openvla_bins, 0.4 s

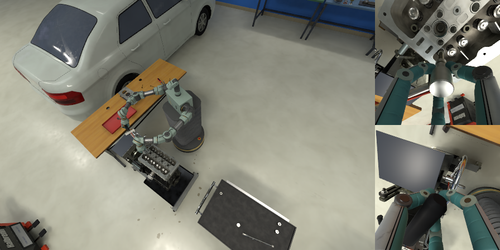R -721 29 1858, -8 66 74, 74 -45 49, 4, tips 0 -14 148, 7 7 146, -4 -3 143. L -469 281 1661, -1 57 82, 63 64 -44, 15, tips 0 23 145, 11 -5 146, -10 -3 146. Base. Camera 2515, -9 -49 -87

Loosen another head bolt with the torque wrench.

137 122 131 128 133 134 16 128 130 127 128 128 128 125 132 132 130 126 128 126 131 135 48 128 128 128 128 128 128 128 128 128 128 128 128
